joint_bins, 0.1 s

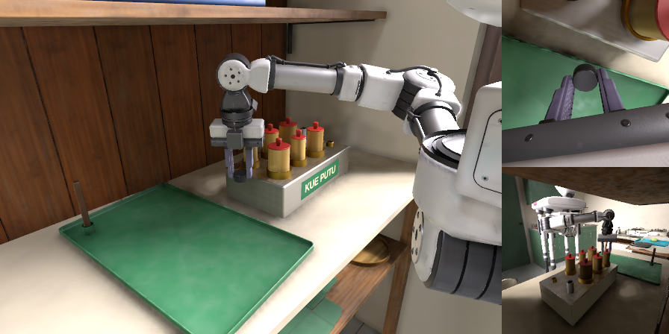R joints 57 103 -78 108 101 -97 -83, 712 -22 122, 6 -6 -100, -69 -72 0, 31. Torso joints 527. Base. Camera 154 345 420, 75 -53 -40, -59 -81 -3

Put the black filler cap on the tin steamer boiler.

141 127 134 140 129 125 126 1 128 128 128 128
